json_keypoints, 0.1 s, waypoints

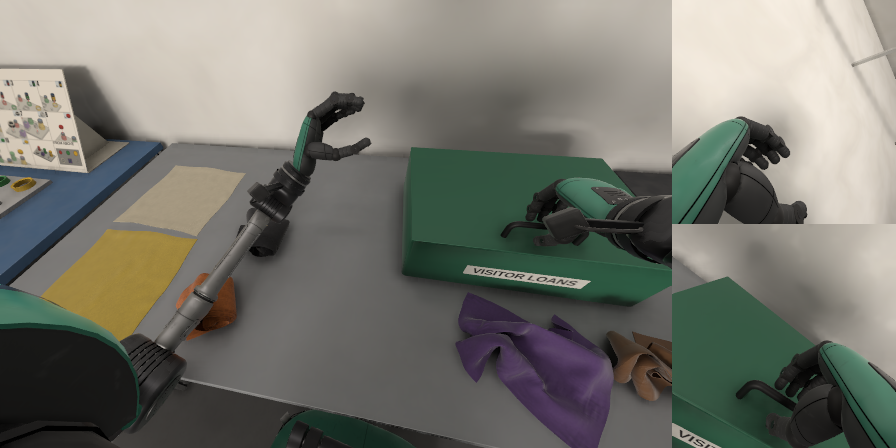R 500 -181 157, 29 4 -96, 95 13 29, 27, tips 15 26 125, 21 68 126, 3 68 126, -13 68 121, -28 70 109. L 549 134 270, 32 -92 21, -57 -37 -73, 52, tips 15 -13 124, 21 -80 125, 4 -80 125, -12 -80 121, -28 -83 109. Base. Head 19 40. Camera 140 27 480, 63 25 -74, 32 -95 -5
{"right": {"points": [465.4, -186.0, 271.4, 477.5, -183.8, 149.8, 521.7, -177.7, 163.3], "thumb": [14.6, 26.1, 124.8], "index": [21.4, 67.6, 125.6], "middle": [3.4, 67.8, 125.6], "ring": [-12.7, 67.6, 121.2], "little": [-27.9, 69.6, 109.5]}, "left": {"points": [510.6, 245.1, 245.1, 528.7, 121.2, 244.2, 569.7, 147.5, 296.8], "thumb": [14.9, -13.3, 124.1], "index": [21.1, -79.6, 125.3], "middle": [4.1, -80.4, 125.2], "ring": [-12.4, -80.4, 121.4], "little": [-27.9, -82.9, 109.4]}, "base": [0.0, 0.0, 0.000], "head": [0.331, 0.700]}

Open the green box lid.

{"right": {"points": [465.2, -187.2, 270.4, 477.3, -184.9, 148.7, 521.8, -178.8, 162.3], "thumb": [14.8, 26.1, 124.9], "index": [20.8, 68.1, 126.0], "middle": [3.5, 67.9, 125.5], "little": [-27.9, 69.8, 109.5]}, "left": {"points": [511.2, 244.7, 244.9, 529.1, 120.8, 243.7, 570.3, 147.1, 296.4], "thumb": [15.0, -13.9, 124.1], "index": [21.0, -79.7, 125.3], "middle": [4.1, -80.1, 125.2], "ring": [-12.4, -80.6, 121.4], "little": [-27.8, -82.1, 109.4]}, "base": [0.5, -0.1, 0.000], "head": [0.323, 0.700]}
